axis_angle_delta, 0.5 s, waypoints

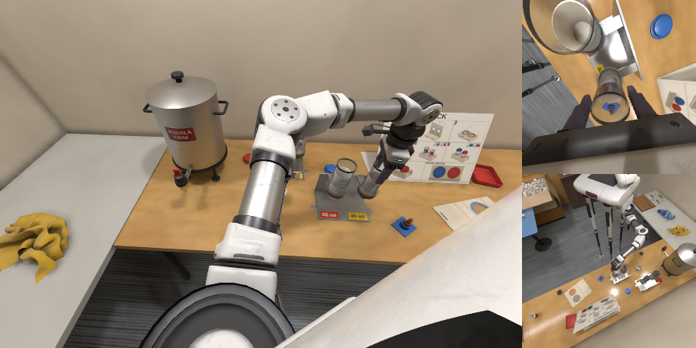R 464 -570 225, 0 1 -100, 75 -66 0, 64. Base. Camera 240 -35 704, 60 -30 -74, -45 -89 0

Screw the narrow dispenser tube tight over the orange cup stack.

position: 0.0 0.0 -0.1; rotation: 0.00 0.00 1.00 9.3; gripper: 4.6
base: 0.0 0.0 0.0
